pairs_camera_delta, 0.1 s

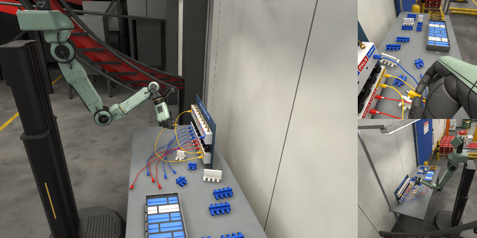R -31 45 1459, 46 69 56, -5 65 -76, 0, tips 22 41 129, 25 67 131, 8 54 76, -14 52 67. Base. Camera 885, 1 -90 -43

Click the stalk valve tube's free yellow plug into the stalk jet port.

position x=+33 y=-19 z=+43 rotation rx=-2.0 ry=-9.2 rz=-0.5 thumb thumb_x=+1 thumb_y=+12 thumb_z=-6 index index_x=+2 index_y=-11 index_z=-6 middle middle_x=+0 middle_y=+0 middle_z=+0 ring ring_x=+0 ring_y=-1 ring_z=+1 | base forward=+0 left=+0 turn_left=+0.0
